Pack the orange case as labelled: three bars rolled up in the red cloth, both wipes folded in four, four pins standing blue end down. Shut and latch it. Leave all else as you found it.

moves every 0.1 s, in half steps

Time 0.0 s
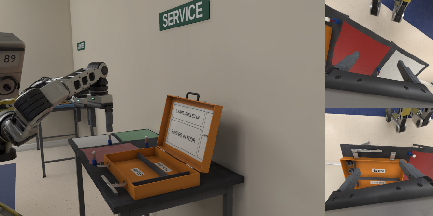C509 R439561525500600500434500576110e404528466 L399573618500600500434500575110e338529656

hold
R498502504 L498500504
R496504508500502500491 L496500511502502499495
R492510519502502499500 L491500525502502496500
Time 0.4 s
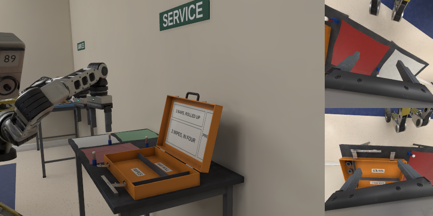C509 R438561527500600500435500576101e404528467 L398573619501600501435500576105e337529656

R486516531502504496486 L488498540503504495493
R480524546503506495500 L483498559505506493500
R476530557505508493486 L478498576505508491493
R474532567505508493500 L476498585507510489500
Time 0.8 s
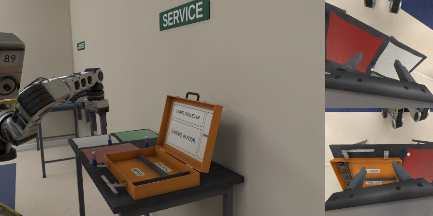C509 R434567537504600502439501579074e405525469 L394573633507600504439501579092e329530663

R470534572507508492485 L473498588508510488493
R469538573507510492500 L473498588508508488500
R468538576507510492487 L473496588507508489494
R468540576508508494500 L474496587507510489500e434510526
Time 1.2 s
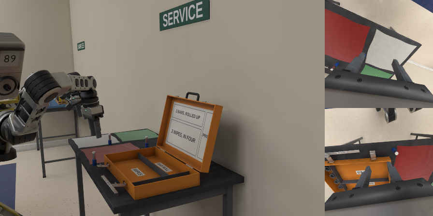C509 R427575553511599506444501583046e406516478 L388572652516598509445502583079e315533672

R471542569508508494494 L474498587508510488493
R474546561506508495500 L474496587508508488500
R478550553505506496500e522478559 L474498589507508489493
R483550539e532500546 L474498589507510489500
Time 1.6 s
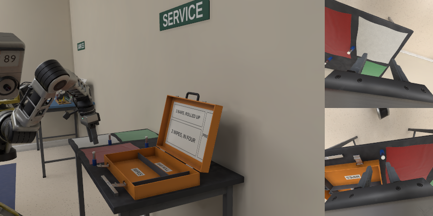C509 R421586566514599508449500586040e410508492 L382572671525596513451502587065e301537676

R488544527e536514533 L474498587508510488495
R494532518502500499500e527514522 L477498574507508489500
R497520510 L482498560507506492500
R498512504 L488498543
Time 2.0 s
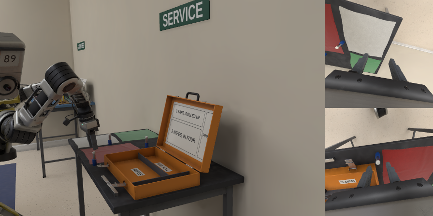C509 R420592569515599509449500586040e415510497 L378571686533593516456500590060e291541678

L493498526503502498500
L496500514
L498500504
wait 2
R502502499
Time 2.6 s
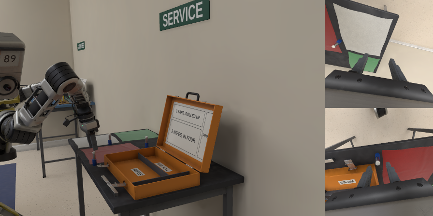C509 R420592569515599509449500586040e415510498 L377571689534593516457500590060e290542678

R502508499500502500493
R500518497
R499524498500500500493
R502526499
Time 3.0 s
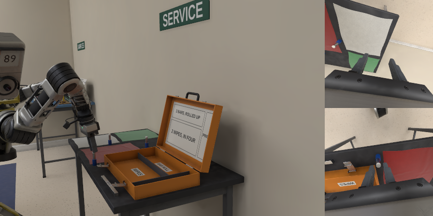C509 R420595569515599509449500586026e416510499 L377571689534593516457500590060e290542678

R502526499e517516502
R502520499e519522498
R500512500e514518499
R500504500
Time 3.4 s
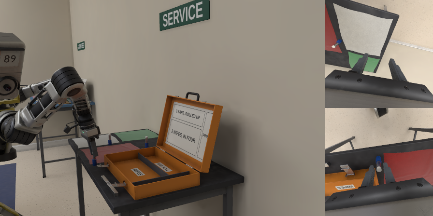C509 R420600568515599509449500586026e419514499 L377571689534593516457500590060e290542678

hold
hold
R500500500500500500474
hold
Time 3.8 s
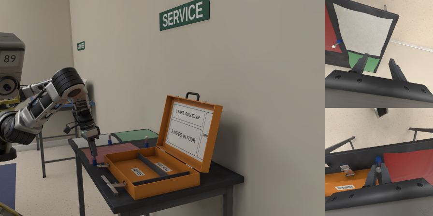C509 R420600568515599509449500586013e420514499 L377571689534593516457500590060e290542678

hold
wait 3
R500492500
R500482500
R500468500
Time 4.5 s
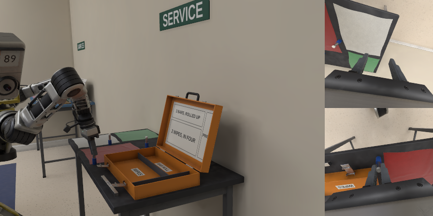C509 R420598568515599509449500586012e419514498 L377571689534593516457500590060e290542678

R502456499
R505446493500502500500
R512442486500504500500
R522450470500508500500
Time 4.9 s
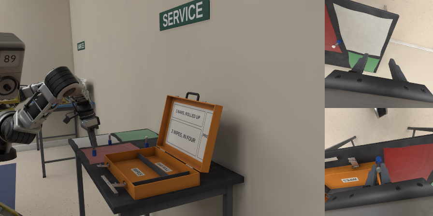C509 R422587567515599509450500587012e416514492 L377571689534593516457500590060e290542678

R533462458500512500500
R543480445500514500500
R549492436499516498500
R551498429499518498500
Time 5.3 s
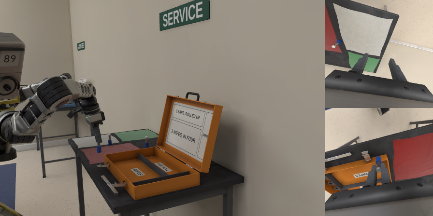C509 R430582556515599508459499591012e414522480 L377571689534593516457500590060e290542678

R555500428499520498500
R559500426497520500500
R556500425497520500500
R544500440499516498500
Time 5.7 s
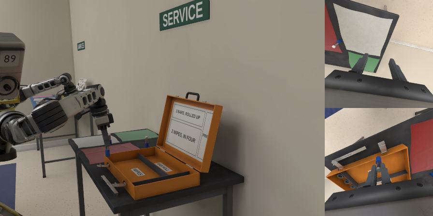C509 R442581540516599505473499596012e413540469 L377571689534593516457500590060e290542678

R534502456499512498500e513584490
R529500462497512500500e527608509
R530500464497510500500e524600517
R532502460497512500500e506560508
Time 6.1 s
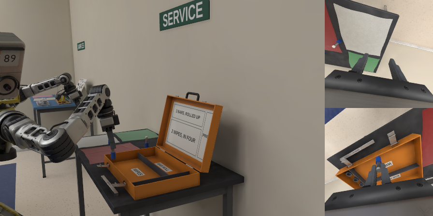C509 R449581532517599504480499598012e418561470 L377571689534593516457500590060e289542678

R532502454497512500500e491526495
R534500453500512500500e484506487
R539500449500514500500e482502481
R542500444499516498500e486502486 Le499500498
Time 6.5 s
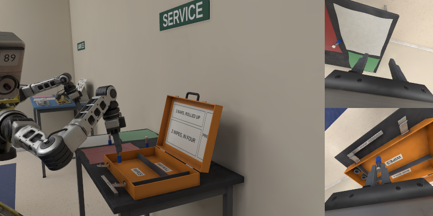C509 R456582521517599502490499599012e415565467 L377571689534593516457500590060e290542678

R547498440499516498500e489500489
R552498431499518498500e487502490
R553502428500520500500e493504495 L500502500500500500500
R552500431499520498500
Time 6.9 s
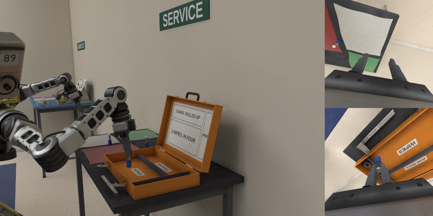C509 R467581507517599500503499600012e413565465 L377571689534593516457500590060e289541678

R549506436499518498500
R545510444499514498500
R534520456499512498500
R525528470499508498500
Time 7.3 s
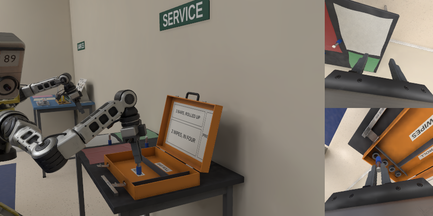C509 R477584495517599498514500599012e413566465 L377571689534593516457500590060e289541678

R515534483500504500500
R507532492500502500500
R500526497
R498518501
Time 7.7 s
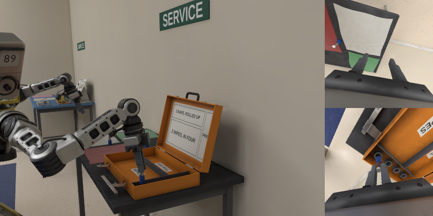C509 R479591492517599497516500599012e411568465 L377571689534593516457500590060e289541678

R498510501
hold
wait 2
R500500500
R500502500
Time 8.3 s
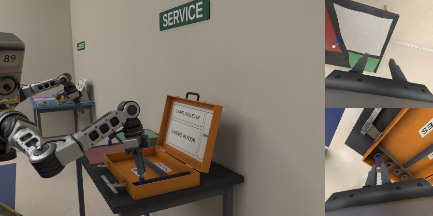C509 R478592492517599497516500599012e411569464 L377571689534593516457500590060e289541678

R500506500
R500510500
R500512500
R500512500
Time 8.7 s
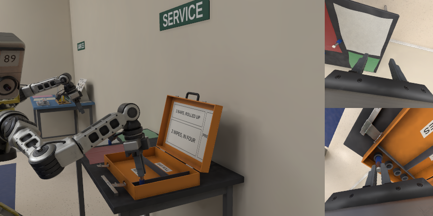C509 R478594492517599497516500599012e411570464 L377571689534593516457500590060e289541678

R500510500
R500510500
R500510500
R500510500
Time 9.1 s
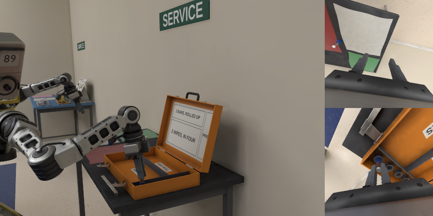C509 R478596492517599497516500599012e410571464 L377571689534593516457500590060e289541678

R501512502
R500512500
R500508500
R500504500
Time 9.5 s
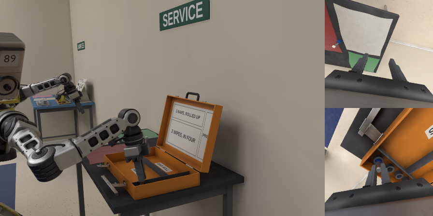C509 R478599492517599497516500599012e410572464 L377571689534593516457500590060e289541678

hold
hold
R500502500500500500510
R500502500500500500508
hold
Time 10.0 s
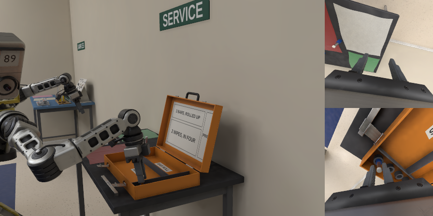C509 R478599492517599497516500599020e409572464 L377571689534593516457500590060e289541678

hold
R500498500500500500508
hold
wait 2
R500498500
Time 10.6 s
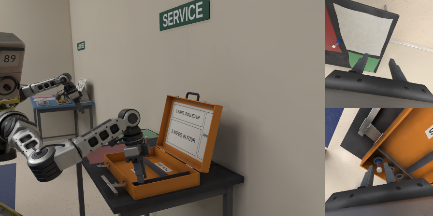C509 R478599492517599497516500599028e410572464 L377571689534593516457500590060e289541678

R500490500
R498480501
R497468502500502500500
R492462503501508502500
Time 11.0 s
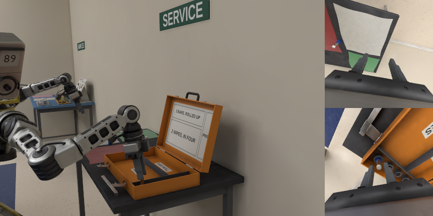C509 R478595493517598497517500599028e410570464 L377571689534593516457500590060e289541678

R485464507502514503500
R479474512502520503500
R474486515502526503500
R471496515504530505503
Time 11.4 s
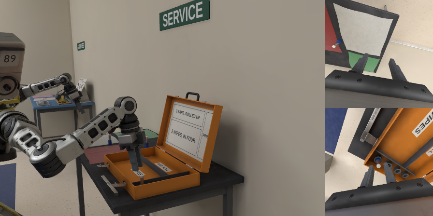C509 R474589495515599497531499595028e411569465 L377571689534593516457500590060e289541678

R468500515502530506500e492498493
R468500515502530506500e490490490
R467500516504530505500e489486489
R468500518504530505500e490488490
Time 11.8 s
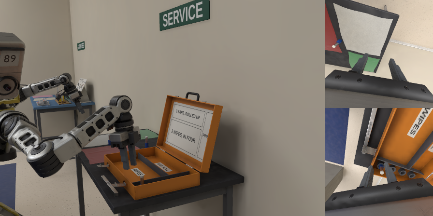C509 R467589498510599496552498585031e410568463 L377571689534593516457500590060e289541678

R468500518505532506500e490488490
R468498518505532506500e491488492
R467500516504532505503e492490493
R467500516504530505500e493494495
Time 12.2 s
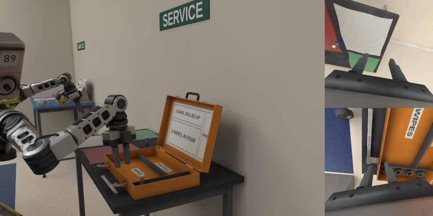C509 R460588502506600497571498571034e408565461 L377571689534593516457500590060e289541678

R468500515504530505500e493494495
R468500515504530505500e493494495
R470506516504528505500
R471516515504524505500
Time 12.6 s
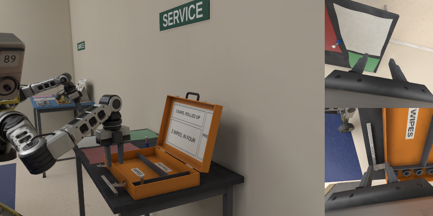C509 R453589505502600499585499553034e406565460 L377571689534593516457500590060e289541678

R473532514504518505500e489516496
R474546513502512503500e486524496
R480550513e486528496
R485548510500502500500e488524497
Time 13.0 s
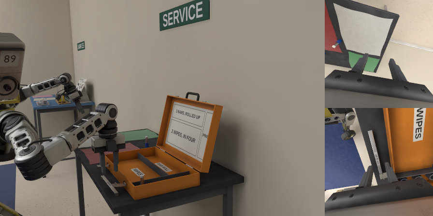C509 R448598508500600500590500545034e403569458 L377571689534593516457500590060e289541678

R491534505e492516499
R494520502e494508499
Re498506501
hold
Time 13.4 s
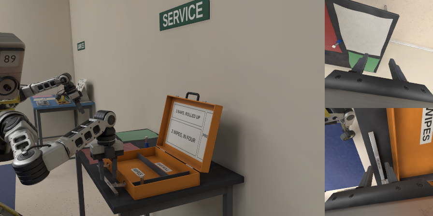C509 R446603509500600500590500544034e401572458 L377571689534593516457500590060e289541678

R500500500
hold
hold
R500504500
R500510500500500500497
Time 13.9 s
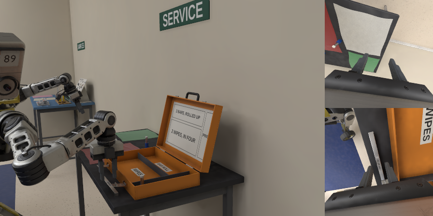C509 R446603509500600500590500544034e401572458 L377571689534593516457500590060e289541678

R500518500
R500524500500500500495
R500528500
R500524500
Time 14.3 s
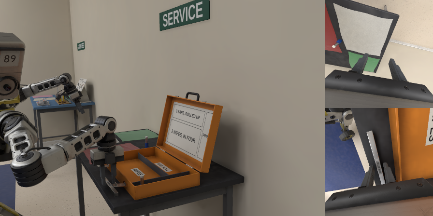C509 R446609509500600500590500544026e400573458 L377571689534593516457500590060e289541678

R500516500e496516501
R500508500
hold
hold
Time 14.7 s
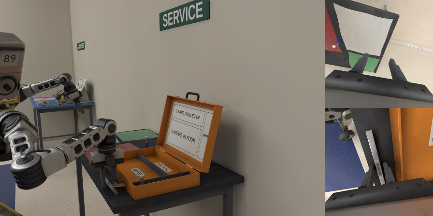C509 R446610509500600500590500544026e399575458 L377571689534593516457500590060e289541678

R500500500500500500474
hold
hold
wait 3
R498498501
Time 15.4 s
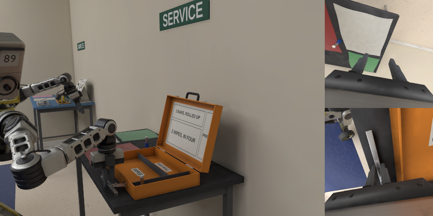C509 R446610509500600500590500544012e399575458 L377571689534593516457500590060e289541678

R497496502
R491492507
R482490512
R472490517
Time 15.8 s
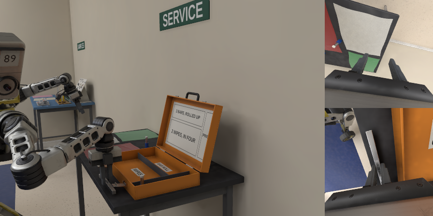C509 R443609511500600500590500544012e399575458 L377571689534593516457500590060e289541678

R468492518
R474494513
R485498510
R494500505
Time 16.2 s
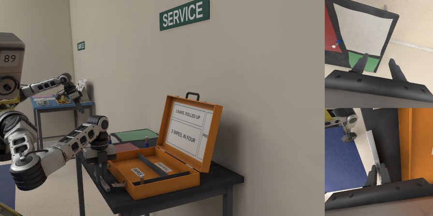C509 R439608513500600500590500544012e399576458 L377571689534593516457500590060e289541678

hold
hold
R500496500 L500496500
R500484500e500486500 L500486500e500488500
R500468500e499468498 L500470500e500472500
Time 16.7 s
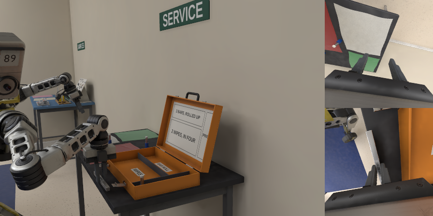C509 R438606514500600500590500544012e399575458 L377570689534593516457500590060e289540678

R500454500e500458500 L500456500e500460500
R500446500e503456500 L500446500e502454499
R500452500e503458500 L500450500e502456499
R500460500e500462500 L500460500e500462500
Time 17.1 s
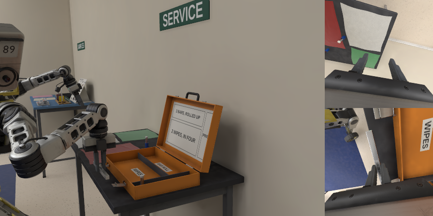C509 R438596513500600500590500544012e400565458 L377559689534593516457500590060e290531678

R500460500e500460500 L500462500e500462500
R500462500e499460498 L500462500e500462500
R500464500e499462498 L500464500e500462500
R500464500e498464501 L500464500e498462501
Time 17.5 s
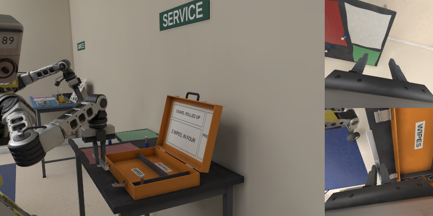C509 R438588513500600500590500544012e400557458 L377551689534593516457500590060e290522678

R500466500e496460498 L500466500e498462501
R500478500e495466497 L500478500e496470501
hold
hold
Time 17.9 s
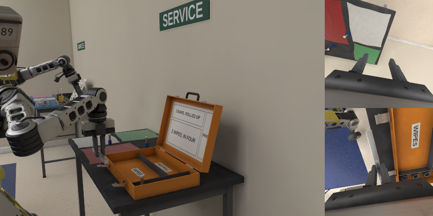C509 R438583513500600500590500544012e399551458 L377546689534593516457500590060e289516678

hold
hold
hold
hold
R500498503
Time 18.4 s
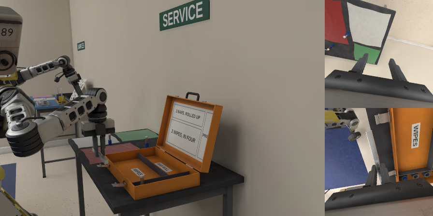C509 R438583513500600500590500544012e399551458 L377546689534593516457500590060e289517678

R498500504
R498502507
R500504510e507506505
R500506516e511508507
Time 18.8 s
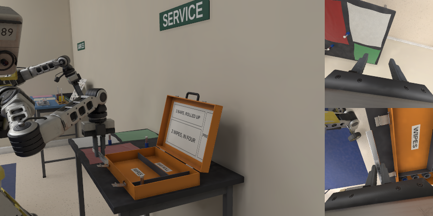C509 R438584515500600500590500544012e400551458 L377546689534593516457500590060e289516678

R499506518e512508508
R498506520e513506510
R497506522500498500500e516504510
R497508528e519502511
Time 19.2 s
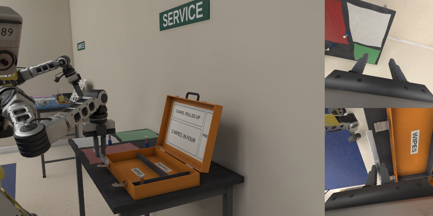C509 R438585520500600500589501545012e403552460 L377546689534593516457500590060e289516678

R496508531502498499500e518504514
R496508531502498499500e520502515
R495508532e521498514
R494506535500498500500e526496520
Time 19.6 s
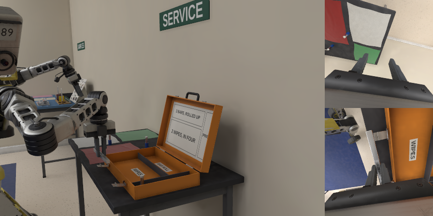C509 R437587527500600500589500546012e407552463 L377546689534593516457500590060e289517678

R496504537500496500500e526492517
R496502534e524488514
R495502532501498502500e524488517
R494502531501496502500e522482515
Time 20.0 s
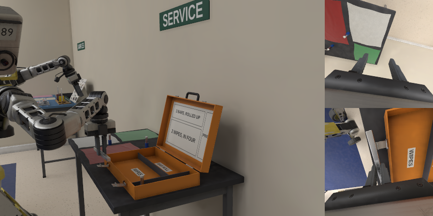C509 R436588534500600500588500548012e413549467 L377546689534593516457500590060e289516678

R495502527e519480511
R497500522502498499500e517484515
R498500520502498499500e513498513
R496500518e512510516
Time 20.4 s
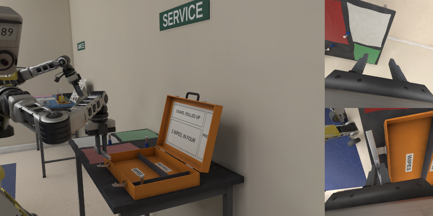C509 R435588539500600500587500550012e417546470 L377546689534593516457500590060e289516678

R496500521500498500500e515526522
R494498528500498500500e518542532
R493498536500496500500e522548544
R491498543500494500500e526538549
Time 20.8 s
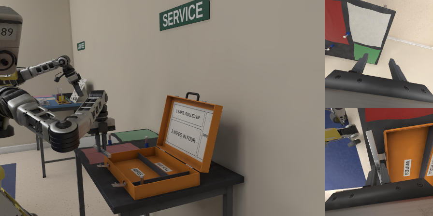C509 R434588546500600500586500552012e421554477 L377546689534593516457500590060e289516678

R488496550e529530556
R487492551500496500500e529518553
R489490547e529496546
R491492537e524476527
